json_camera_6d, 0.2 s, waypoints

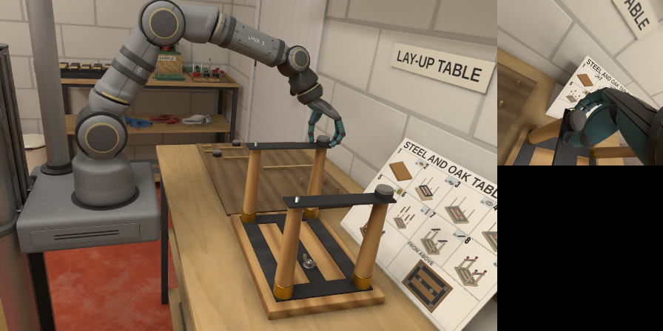R 191 -65 976, -11 91 40, 99 15 -7, 41, tips 13 12 105, 20 66 105, 5 66 105. Base. Camera 571, 9 -91 -40
{"arm": {"position": [0.191, -0.065, 0.976], "rotation": [0.124, -0.388, 0.913, 0.986, 0.148, -0.071], "gripper": 0.041, "thumb": [0.013, 0.012, 0.105], "index": [0.020, 0.066, 0.105], "middle": [0.005, 0.066, 0.105]}, "base": [0.000, 0.000, 0.000]}

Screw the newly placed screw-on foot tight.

{"arm": {"position": [0.192, -0.066, 0.976], "rotation": [-0.465, -0.388, 0.795, 0.880, -0.109, 0.462], "gripper": 0.041, "thumb": [0.013, 0.013, 0.105], "index": [0.020, 0.066, 0.105], "middle": [0.005, 0.066, 0.105]}, "base": [0.000, 0.000, 0.000]}
